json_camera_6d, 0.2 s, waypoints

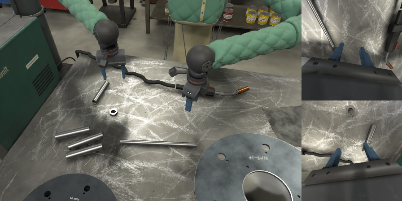R -156 -105 972, 1 68 74, -100 8 -5, 69. L 156 10 864, 1 67 74, 53 -63 57, 49. Camera 773, -1 -68 -73
{"right": {"position": [-0.156, -0.105, 0.972], "rotation": [0.091, 0.731, -0.676, -0.996, 0.077, -0.052], "gripper": 0.069}, "left": {"position": [0.156, 0.010, 0.864], "rotation": [-0.847, -0.389, 0.361, 0.531, -0.628, 0.568], "gripper": 0.049}}

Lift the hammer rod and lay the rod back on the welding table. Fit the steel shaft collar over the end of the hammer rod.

{"right": {"position": [-0.156, -0.063, 0.960], "rotation": [0.098, 0.726, -0.681, -0.995, 0.080, -0.058], "gripper": 0.069}, "left": {"position": [0.127, 0.046, 0.859], "rotation": [-0.927, -0.270, 0.262, 0.376, -0.680, 0.630], "gripper": 0.049}}
